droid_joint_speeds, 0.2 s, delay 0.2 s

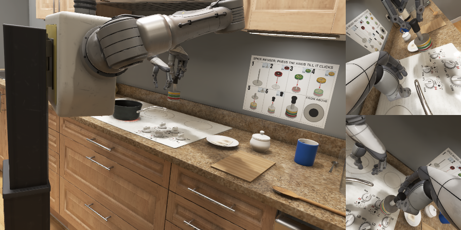R joints 108 19 -75 89 -108 77 -103, 520 209 282, 0 0 -100, 94 34 0, 19, tips 16 32 134, 26 67 135, 7 67 135, -11 47 60. L joints 43 98 -43 128 97 -45 -2, 532 366 207, 0 0 -100, -70 71 0, 32, tips 15 -27 134, 25 -75 135, 7 -75 135, -12 -75 132. Torso joints 813. Base. Camera -153 -895 424, 51 83 -25, 86 -50 10

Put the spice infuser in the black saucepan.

[-0.01, 0.01, 0.00, 0.00, 0.00, 0.00, 0.00, 0.97, 0.000, 0.000, 0.000, 0.000, 0.000, 0.000, 0.000, 0.000, 0.000, 0.000, 0.000, 0.000, 0.01, -0.01, 0.00, 0.00, -0.01, -0.01, 0.01, 0.69, 0.000, 0.000, 0.000, 0.000, 0.000, 0.000, 0.000, 0.000, 0.000, 0.000, 0.000, 0.000, 0.000, -0.095, 0.264, 0.00]
